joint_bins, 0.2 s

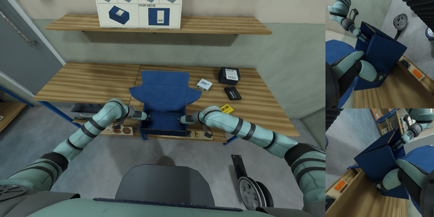R joints 37 49 -54 114 66 -55 -15, 420 -97 801, 34 -2 -94, 8 100 0, 4, tips 10 31 103, 17 48 104, 4 49 105. L joints 21 38 -27 112 80 -76 -36, 427 133 808, 35 -1 -94, 0 100 -1, 4, tips 11 -32 103, 18 -48 104, 3 -49 104. Torso joints 250. Base. Head 3 49. Camera 126 5 1364, 56 4 -83, 6 -100 -1

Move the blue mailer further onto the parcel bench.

128 128 128 128 128 128 128 0 128 128 128 128 128 128 128 128 128 127 127 127 126 127 130 125 0 127 129 129 128 128 127 128 128 128 128 128 128 128 128 128
